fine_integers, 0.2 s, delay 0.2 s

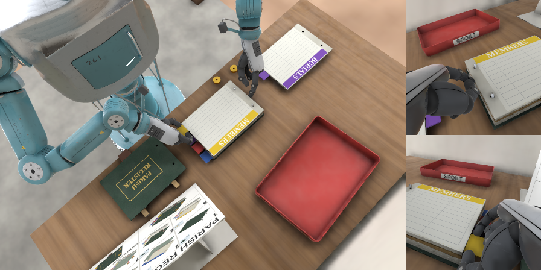R 457 48 844, -4 57 -82, 100 7 0, 15, tips 17 25 107, 18 67 107, 6 44 66. L 438 283 861, -12 -48 -87, -98 -7 18, 0, tips 33 -78 94, 28 -110 121, 5 -40 64. Base. Camera 806 -39 1711, -32 13 -94, 61 79 -10
45737,4845,84448,-17944,-19313,-5705,1515,1670,2536,10684,1777,6728,10712,612,4373,6550,43793,28274,86056,19887,-17669,3315,0,3271,-7844,9449,2849,-10981,12128,543,-4016,6400,0,0,0

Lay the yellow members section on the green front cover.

45442,5355,84336,-17943,-19309,-5681,61,1870,3936,10085,1971,5477,10199,612,4373,6292,43354,27281,86033,19879,-17666,3314,0,3275,-7802,9511,2883,-11042,12163,536,-4021,6433,-2,19,1
